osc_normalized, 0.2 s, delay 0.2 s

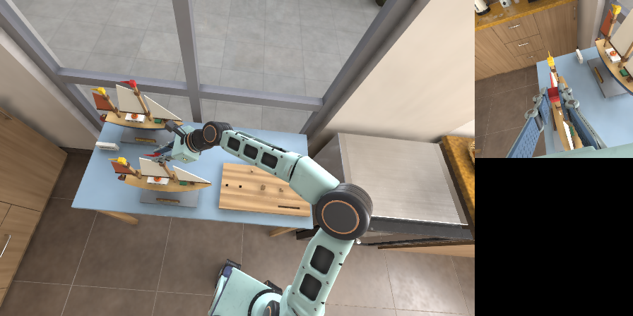R 292 569 377, -28 68 -68, 92 38 0, 18. Base. Camera 102 232 1076, 41 12 -91, 45 -89 8

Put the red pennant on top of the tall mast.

[-0.002, 0.000, -0.002, 0.000, 0.000, 0.000, 0.99, 0.000, 0.000, 0.000]
